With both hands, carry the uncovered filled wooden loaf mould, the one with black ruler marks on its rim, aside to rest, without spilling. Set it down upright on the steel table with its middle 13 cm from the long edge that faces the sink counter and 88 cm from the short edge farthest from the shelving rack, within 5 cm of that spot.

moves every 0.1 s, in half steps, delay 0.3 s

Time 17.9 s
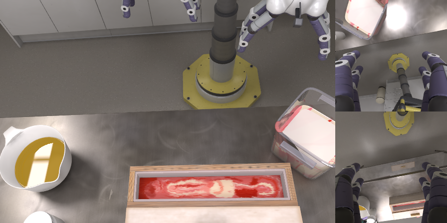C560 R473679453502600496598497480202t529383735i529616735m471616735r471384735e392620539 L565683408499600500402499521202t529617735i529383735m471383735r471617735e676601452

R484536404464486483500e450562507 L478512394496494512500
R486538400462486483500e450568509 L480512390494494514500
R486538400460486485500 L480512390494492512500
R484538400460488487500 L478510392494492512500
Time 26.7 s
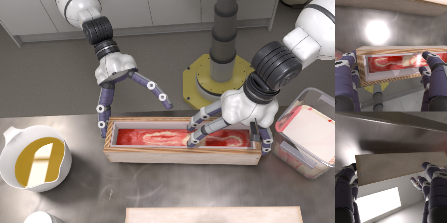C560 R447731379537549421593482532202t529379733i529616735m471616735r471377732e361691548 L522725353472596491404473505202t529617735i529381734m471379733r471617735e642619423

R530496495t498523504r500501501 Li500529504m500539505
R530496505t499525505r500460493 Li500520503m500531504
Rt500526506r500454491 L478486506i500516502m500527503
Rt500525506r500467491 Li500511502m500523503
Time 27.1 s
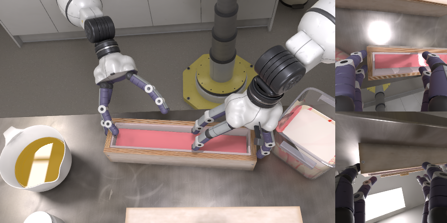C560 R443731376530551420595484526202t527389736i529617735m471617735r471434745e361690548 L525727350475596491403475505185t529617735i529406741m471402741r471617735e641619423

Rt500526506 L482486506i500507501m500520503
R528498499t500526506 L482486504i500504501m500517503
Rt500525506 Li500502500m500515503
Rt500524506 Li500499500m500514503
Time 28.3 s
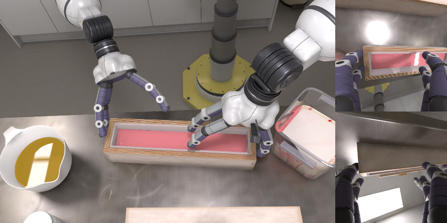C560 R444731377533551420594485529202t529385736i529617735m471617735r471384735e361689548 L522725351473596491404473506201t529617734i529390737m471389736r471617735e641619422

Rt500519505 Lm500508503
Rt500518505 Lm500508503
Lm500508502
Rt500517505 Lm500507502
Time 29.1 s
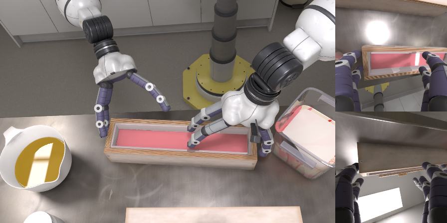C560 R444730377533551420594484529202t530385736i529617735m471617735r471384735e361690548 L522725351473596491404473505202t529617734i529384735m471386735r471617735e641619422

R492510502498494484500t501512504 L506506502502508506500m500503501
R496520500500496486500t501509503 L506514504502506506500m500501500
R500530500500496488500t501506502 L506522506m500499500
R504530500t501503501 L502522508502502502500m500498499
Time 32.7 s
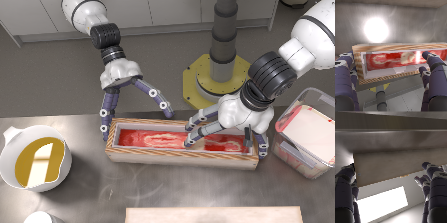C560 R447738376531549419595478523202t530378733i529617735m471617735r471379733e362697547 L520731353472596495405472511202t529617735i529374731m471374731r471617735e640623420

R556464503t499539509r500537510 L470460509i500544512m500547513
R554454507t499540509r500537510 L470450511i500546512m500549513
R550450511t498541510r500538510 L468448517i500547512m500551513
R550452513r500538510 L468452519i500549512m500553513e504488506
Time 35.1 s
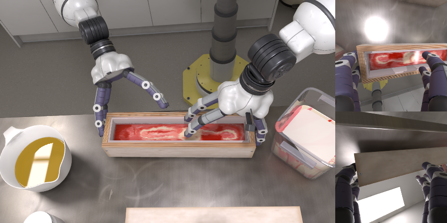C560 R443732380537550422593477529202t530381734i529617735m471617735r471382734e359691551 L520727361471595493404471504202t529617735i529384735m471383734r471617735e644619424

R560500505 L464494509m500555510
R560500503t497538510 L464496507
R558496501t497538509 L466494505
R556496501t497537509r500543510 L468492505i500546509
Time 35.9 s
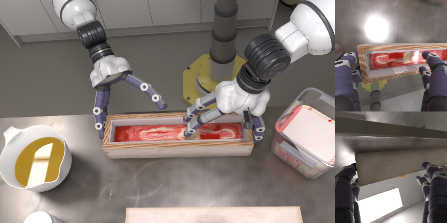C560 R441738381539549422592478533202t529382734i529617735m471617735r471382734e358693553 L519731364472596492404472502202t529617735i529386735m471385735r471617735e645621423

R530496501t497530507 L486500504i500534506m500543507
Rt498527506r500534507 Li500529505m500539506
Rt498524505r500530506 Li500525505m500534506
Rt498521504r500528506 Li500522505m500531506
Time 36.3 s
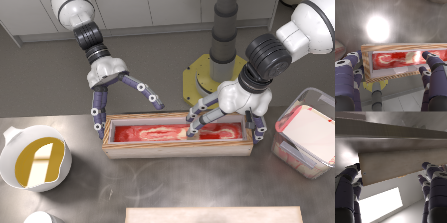C560 R438738381540549423591477533201t529390737i529617735m471617735r471391737e357695554 L522732364473596492404473502195t529617735i529396738m471396739r471617735e645620423

Rt498519504r500526506 Li500519504m500529505
Rt498517504r500525506 Li500517504m500527505
R536496503t498516504r500523506 Li500515504m500525505
R526496504t499514504r500522506 L480496502i500513504m500523505
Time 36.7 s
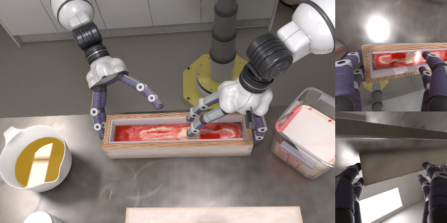C560 R438738381541549423591477534200t529391737i529617735m471617735r471392737e357695554 L522732364473596492404473502195t529617735i529396738m471395739r471617735e646620423

R516498506t499513503r500521505 L484494500i500512503m500522505
R508498506t499511503r500520505e500526506 L490492500i500511503m500521505
R500500506t499509503r500518505e500524504 L498492500i500509503m500519505
R494500504t499506502r500515504e500522504 L506494502i500507502m500517504
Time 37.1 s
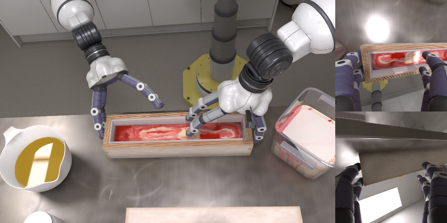C560 R438738382542549423591477535201t529390737i529617735m471617735r471390737e357696555 L521731364472596492404472502199t529617735i529392738m471392738r471617735e646620423

R490500504t500502501r500512503 L512496502i500504501m500515504
R490498502t500498499r500507502 L514496500i500500499m500510502
R490496502t501494498r500503501 L512494500i500495498m500505501
R492492508t501490497r500499500 L506488500i500488496m500499500
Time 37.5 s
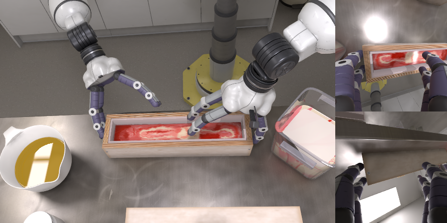C560 R435738382545548424589476537196t528396739i529617735m471617735r471396739e356698556 L523731364469595491405469503195t529617734i529397739m471396739r471617735e649621424

R494480518t501491497r500495498 L500476502i500488496m500495499
R493466530r500488496 L498458504i500491497m500489497
R489452540t500497499r500487496 L496442506m500486496e502486510
R487442552r500489496 L496428506m500488496e502482512
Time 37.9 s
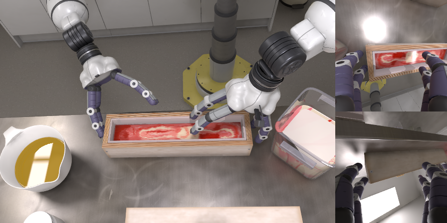C560 R434737383546547425589475539202t529390737i529617735m471617735r471399740e356700558 L524730364467594491406467502199t529617735i529392737m471401740r471617735e654622424

R487436560r500494498 L496422506m500492497e498478514
R487430564 L494416506e494472516
R487432564 L494414506e492472516
R487434560 L492418506e490474516
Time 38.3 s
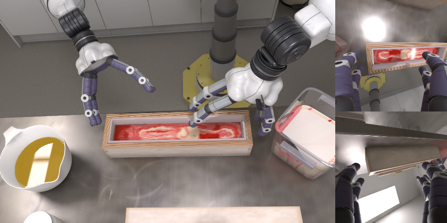C560 R431726393546547424589475539202t529383735i529617735m471617735r471385735e351696565 L524716365467594491406467502202t529617735i529384735m471386736r471617735e655619427

R489444552 L494430506
R491456538 L496450504
R496472522e494486518 L498466500
R500490508 L498486500
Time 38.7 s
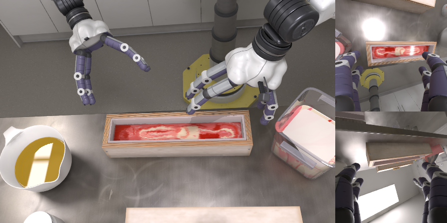C560 R429712406546547424589475538202t529383735i529617735m471617735r471383735e346688577 L522699367467594491406467502202t529617734i529384735m471383735r471617735e654613430

hold
hold
hold
hold
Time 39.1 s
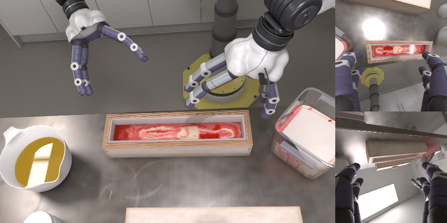C560 R428707410546547425589475539202t529383735i529617735m471617735r471383735e345685581 L522693367467594491406467502202t529617735i529384735m471383735r471617735e653610432

hold
hold
hold
hold
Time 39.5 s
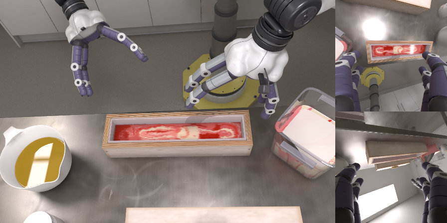C560 R428707410547547425588475539202t529383735i529617735m471617735r471383735e345686581 L522693367467594491406467502202t529617735i529384735m471383735r471617735e653610432

hold
hold
hold
hold
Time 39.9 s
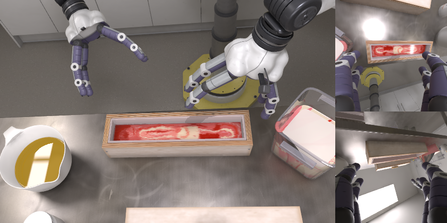C560 R428707410547547425588475539202t529383735i529617735m471617735r471383735e345686581 L522693367467594491406467502202t529617735i529384735m471383735r471617735e653610432

hold
hold
hold
hold
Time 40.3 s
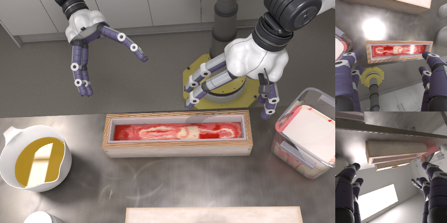C560 R428707410547547425588475539202t529383735i529617735m471617735r471383735e345686581 L522693367467594491406467502202t529617735i529384735m471383735r471617735e653610432

hold
hold
hold
hold
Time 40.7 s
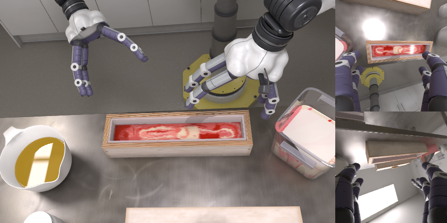C560 R428707410547547425588475539202t529383735i529617735m471617735r471383735e345686581 L522693367467594491406467502202t529617735i529384735m471383735r471617735e653610432

done
